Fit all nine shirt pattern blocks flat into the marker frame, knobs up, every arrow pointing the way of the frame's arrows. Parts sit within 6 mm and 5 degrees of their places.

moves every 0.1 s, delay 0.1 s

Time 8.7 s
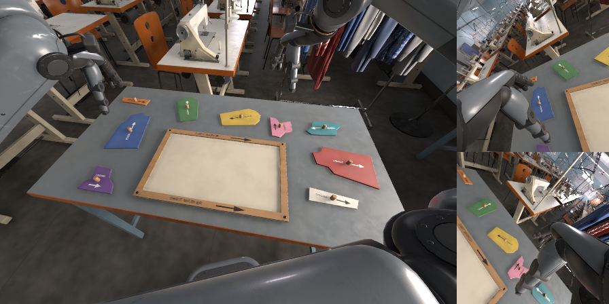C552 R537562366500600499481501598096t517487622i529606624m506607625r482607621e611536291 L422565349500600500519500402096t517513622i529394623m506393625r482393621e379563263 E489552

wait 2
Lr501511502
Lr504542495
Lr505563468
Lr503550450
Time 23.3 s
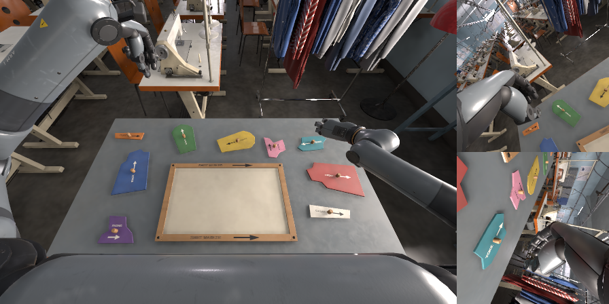C556 R602637369531563571408501540019t517529623i525565625m506565625r487541567e621575244 L445563363500600500500500400019t517471623i525435625m506435625r487460567e387562286 E500556

R525524462474510511500e499503493
R519514465477506510500e499502494
R513507468480503510500e500500496
R508503471484501510500e500501496
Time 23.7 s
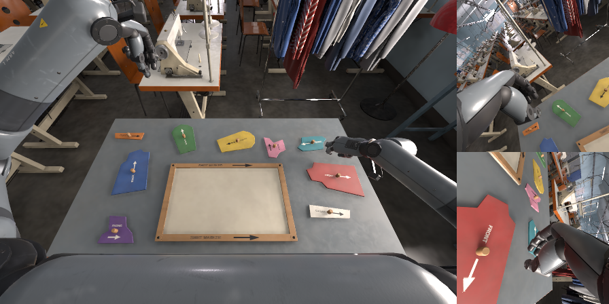C556 R613651351526591533416504554019t517529623i525565625m506565625r487541567e621577240 L445563363500600500500500400019t517471623i525435625m506435625r487460567e387562286 E500556

R504499474486499510500e499502496
R501496477488498510500e499501497
R500494480491498510500e500500498
R499494484493498509500e500501498
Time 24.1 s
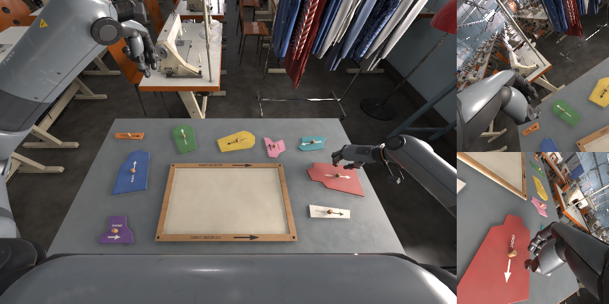C556 R614652338510599512415502553019t517529623i525565625m506565625r487541567e621577238 L445563363500600500500500400019t517471623i525435625m506435625r487460567e387562286 E500556

R498494487494498507500e500501499
R499495490496498505500
R499496493498498504500
R499497497
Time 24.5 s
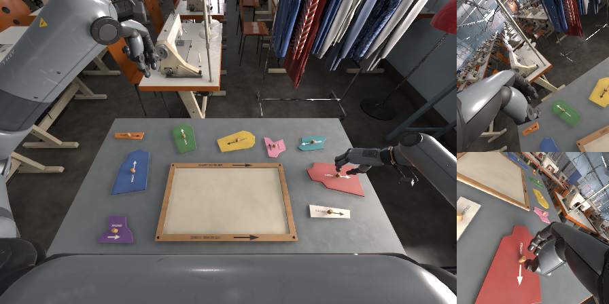C556 R613650331498600503414497551019t517529623i525565625m506565625r487541567e621577237 L445563363500600500500500400019t517471623i525435625m506435625r487460567e387562286 E500556

R500499499499500501500
hold
hold
R500503501
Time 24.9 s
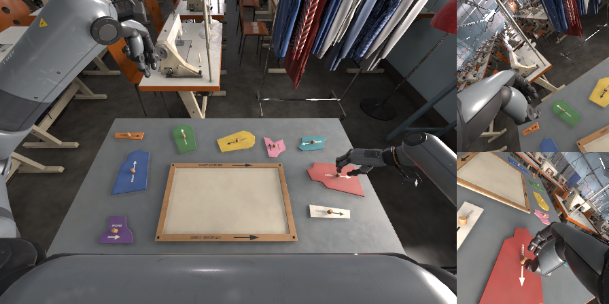C556 R613649330496600502414496550019t517529623i525565625m506565625r487541567e621577237 L445563363500600500500500400019t517471623i525435625m506435625r487460567e387562286 E500556

R500507501
R500514501
R500519500
R500517500
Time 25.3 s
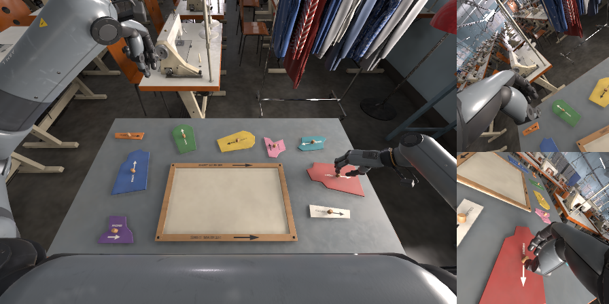C556 R613652330496600502414495550019t517529623i525565625m506565625r487541567e620579238 L445563363500600500500500400019t517471623i525435625m506435625r487460567e387562286 E500556

R499510500t500502500i500498500m500497500
R500505499500500500500t500505500i500496500m500495500
Ri500495500m500495500
Rt500504500i500495500m500495500
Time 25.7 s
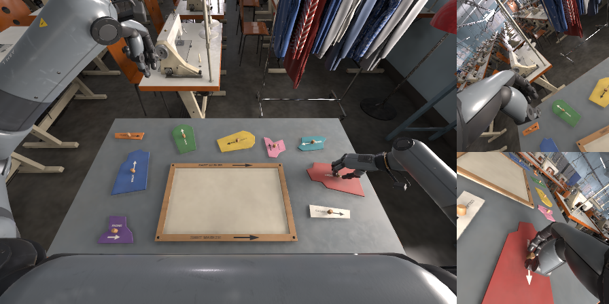C556 R613658330496600502414495550015t517531623i525563625m506562625r487541567e619582239 L445563363500600500500500400019t517471623i525435625m506435625r487460567e387562286 E500556

R500500500t500504500i500495500m500500499
Rt500506498i500497499m500497498r500500499
Rt501514494i500494497m500493496r500500497
Rt502519492i499491496m500491496
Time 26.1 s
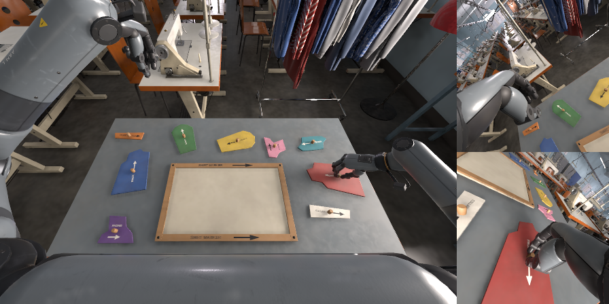C556 R613658330496600502414495550007t517536623i525559625m506559624r487541566e619582239 L445563363500600500500500400019t517471623i525435625m506435625r487460567e387562286 E500556

Rt502515494i499493497m500493497r500500497
Rt502517493i499491496m500492496r500500497
R500495500r500500497 L499502499
R499489500t502518493i499490496m500491496r500500497 L497505498500501500500
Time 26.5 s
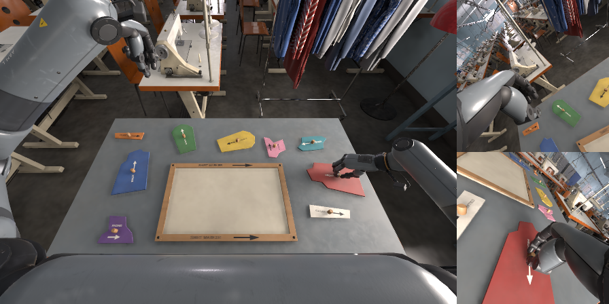C556 R613658330496600502414495550004t517538622i525559624m506558623r487541562e619582239 L445563363500600500500500400019t517471623i525435625m506435625r487460567e387562286 E500556

R498482500r500500497 L492513495500502500500
R496477499 L486523492501503500500
R488477499t503521492i499488496m500489496r500501497 L479535488501504500500
R478480498500499500500t503523490i499487495m500488495 L473544485501505500500
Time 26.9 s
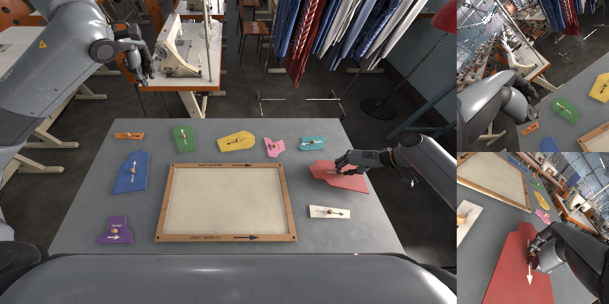C556 R611650330496600502414495550004t517538622i525559624m506557623r487541559e620578237 L441571360500600500496500400019t517471623i525435625m506435625r487460567e383564280 E500556

R464487497500498500500t503526488i499485494m500487494 L470549484501505500500
R452494496500498500500t503524489i499486495m500488494r500501499 L470551484501506500500
R444499496499498500500t503522490i499487495m500489494e500499498 L471552484501506500500
R439500496499498500500t503520491i499488495e500500502 L470552483500506500500
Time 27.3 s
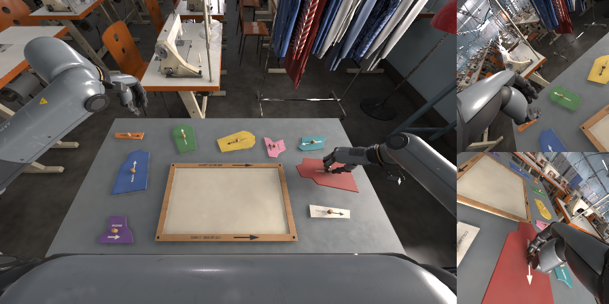C556 R594645329496600502412496548003t517538622i525559624m506557624r487542557e621576234 L428593353500600502487502401019t517471623i525435625m506435625r487460567e377572259 E500556

R438500496500498501500t502519492i499489496m500490495e498505504 L470552483500506500500
R437500495500498501500t502518493m500491496 L470553483501506500500
R437500495500497500500i499490496 L470553483501506500500
R438500495t502517493 L470552483500506500500
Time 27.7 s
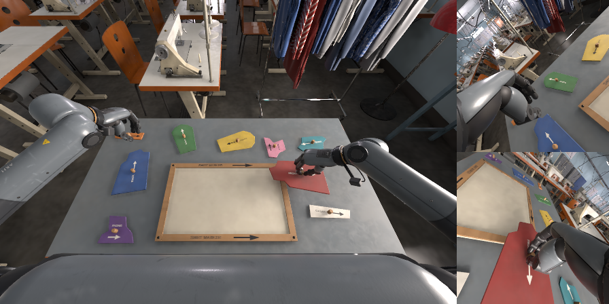C556 R566645327496600500411496545004t517538622i525559624m506557624r486543556e620578236 L415616346501600503477503403019t517471623i525435625m506435625r487460567e376577239 E500556

R439500496501498501500 L471551484500506500500
R441500496501498501500m500492496 L472550484501506500500
R449503496500498500500 L476545486501505500500
R459506497500498500500 L481538489500503500500
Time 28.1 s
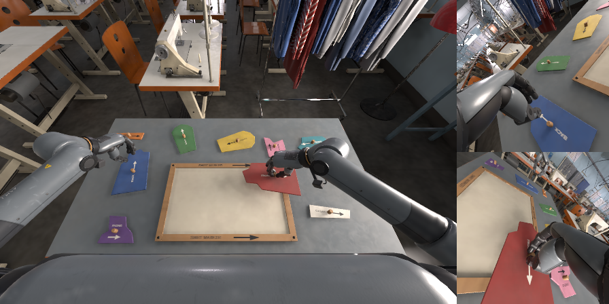C556 R540645325496600501409496542004t517538622i525559624m506557624r486543556e615587243 L403638339502600504469504405019t517471623i525435625m506435625r487460567e377579228 E500556

R473510498 L488528493500502500500
R486513499 L494519496
R495512499 L498512498
R499508499 L500506499
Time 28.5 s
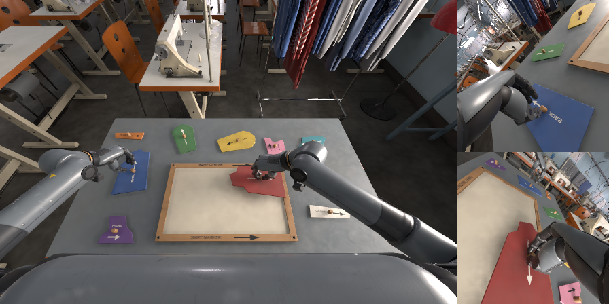C556 R529650324496600500409496541004t517538622i525559624m506557624r486543556e610595247 L398649336502600504466504406019t517471623i525435625m506435625r487460567e379580226 E500556

R500504499 L500502500
Rm500491495
L500500500500501500500
hold
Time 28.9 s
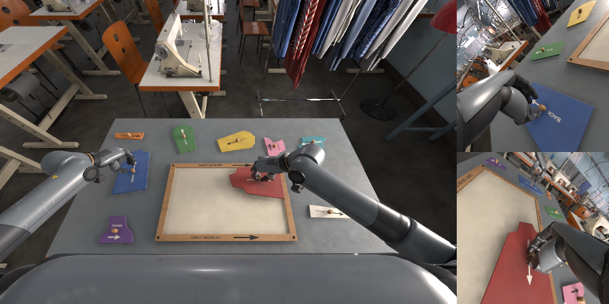C556 R529652324495600501409496541004t517538622i525559624m506557623r486543556e609595246 L398651336502600504466504406019t517471623i525435625m506435625r487460567e379581226 E500556

hold
R501500500502499501500t502519492i499489496 L501502499
R500502500504499503500 L502505499
R500504500 L501512499
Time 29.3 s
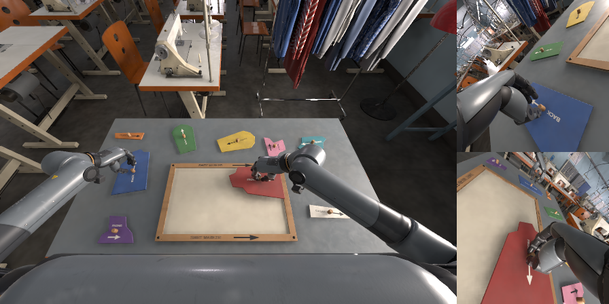C556 R529652324494600503409494540004t517538622i525559624m506557623r486543556e609595246 L398651336502600504465504406019t517471623i525435625m506435625r487460567e379581226 E500556

R500505500 L500516500
R500506500 L500514500
R500506500 L500510500t500498500i500504500m500503500
R501504501500499500500 L500505500t500495500i499506500m500505500
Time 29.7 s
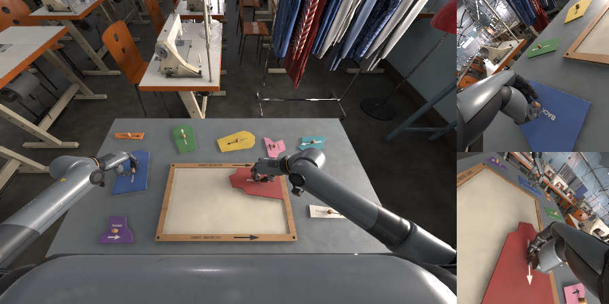C556 R529654324493600504409492540004t517538622i525559624m506557623r486543556e609596245 L399657336502600504465504406019t517471623i525435625m506435625r487460567e380584227 E500556

R503502503 L500502500i499506500m500505500
R503501503 Lt500496501i500505500m500505500
Lt500496501i500502500
Rt502517493m500490495 Lt501495498i500504498m500503498r500500499
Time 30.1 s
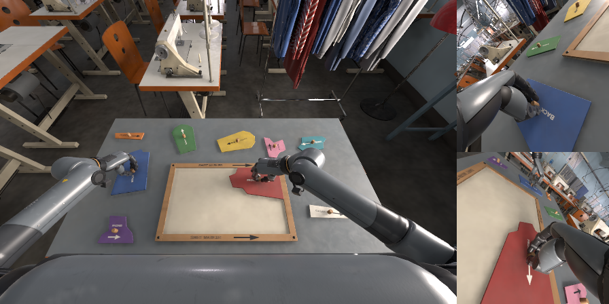C556 R530656325493600504408492539003t517538622i525559624m506557623r486543556e609596245 L398658336502600504465504406008t517466624i525441625m506441625r487460567e381585227 E500556

R501500500 Lt501489495i499507497m500504497r500500497
Lt501492496i500505498
Lt501492497r500500497
Lt501487496i499507498m500505498r500500497
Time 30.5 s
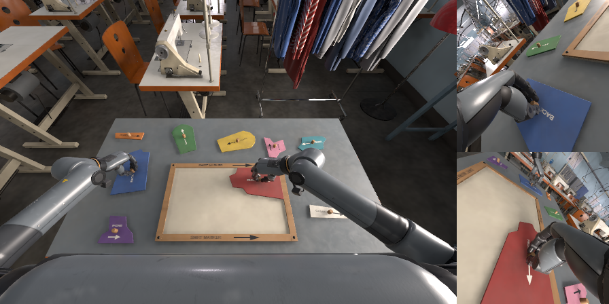C556 R530656325493600504408492539003t517538622i525559624m506557623r486543556e609596245 L398658336502600504465504406005t517464623i524443624m506442624r487460565e381585227 E500556

Lt502484494i499509497m500507497r500500497
L501499500t502483494r500500497
Lt502483494i499510497m500508497r500500497
L501499500
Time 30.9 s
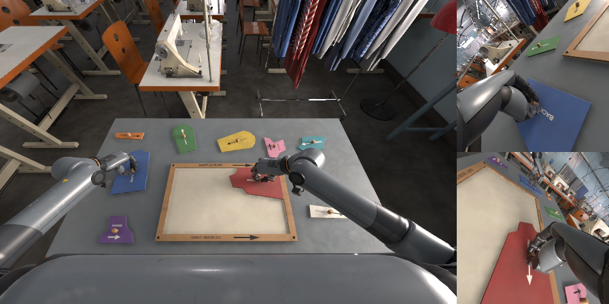C556 R530656325493600504408492539003t517538622i525559624m506557623r486543556e609596245 L399658336502600504465505406004t517464623i524444624m506443624r487459560e381585227 E500556

Lt502484494i499509497r500499497
Lt502485495i499508497m500507497
Lt502487495i499507497m500506497
Rt501509497i500494498m500495498 L500497500t502488496i500506497m500505498r500499499
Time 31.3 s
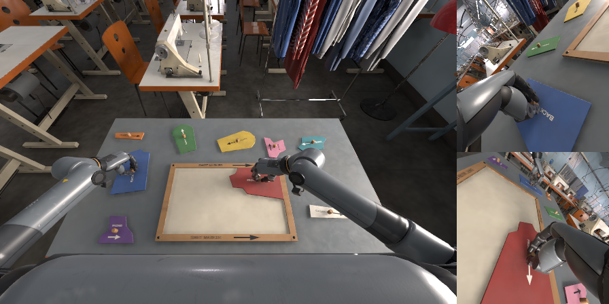C556 R530656325493600504408492539003t517538622i525559624m506557623r486543556e609596245 L399658336502600504465505406004t517464623i524444625m506443624r487459557e381585227 E500556

Rt500499500i500499500m500499500 L500492500t502489497
R501499500i500501500m500501500 L501486499t502488496
Rt500499500i500501500m500502500 L502481499t502487496r500499500
R501498500t500499500i500502500m500502500 L506478496500504500500
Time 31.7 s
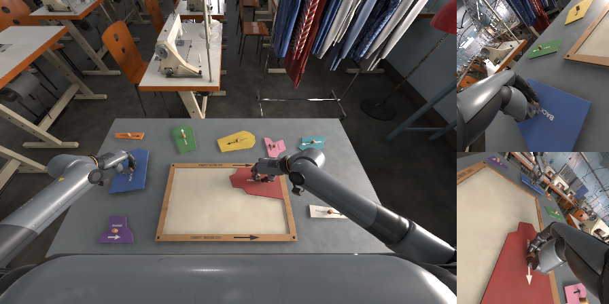C556 R530655325493600504408492539007t517536622i525561625m506559624r486543556e609596245 L399654336502600504465505406004t517464623i524444624m506443624r486458556e380583226 E500556

R501496500t500497500i500502500m500502500 L513478491500510500500
R501491501i500502499m500503499 L523484484500517500500
R501486502i500502499m500502499 L534491478500525500500
R504484507500496500500t500498500i500501500m500502500r500499502 L543497472500532500500
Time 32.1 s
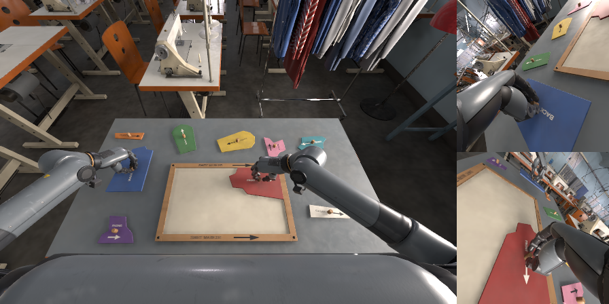C556 R530654325493600504408492539012t517534622i525563624m506561624r486543556e609595246 L405646332502600504452505412004t517464623i524443624m506443624r486457557e376575225 E500556

R508484517500491500500t500497501m500502501r500499505e503492520 L548499468499536499500
R515488531499485499500t500497501r500499505e499491534 L551500467499538499500
R523493546499479499500t499497501r500499506e493490550 L552500467499538499500
R527497554499474499500r500499505e484491559 L550501468499537499500
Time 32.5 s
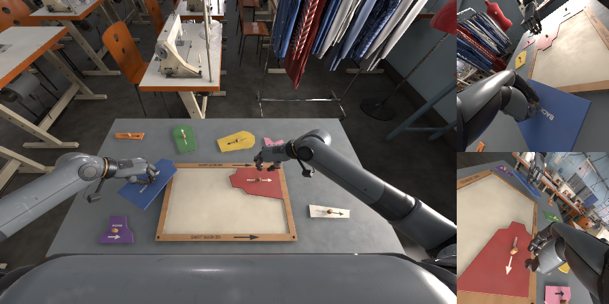C555 R535647336494600503403493522017t517531623i525564624m506564624r487541561e610592255 L427646316504600502411505454004t517464623i524443624m506443624r486457557e374569228 E500556

R528498556499473499500r500499504 L547500470499535499500
R526498554499474499500t500499500 L546500470499534499500
R523501547500477499500r500500501 L546500469499534500500
R519505538500481499500 L546501470499533500500
